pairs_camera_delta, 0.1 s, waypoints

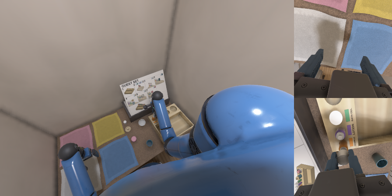R 69 129 867, -1 63 78, 49 68 -55, 28. L -376 397 662, 0 63 77, 87 -38 31, 94. Base. Camera 927, 0 -63 -78

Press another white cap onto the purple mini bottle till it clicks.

R: position x=+28 y=-11 z=+12 rotation rx=-0.1 ry=+0.2 rz=-0.6 grip=-28 | L: position x=+0 y=+1 z=+0 rotation rx=+0.0 ry=+0.3 rz=+0.3 | base forward=+0 left=+0 turn_left=+0.0
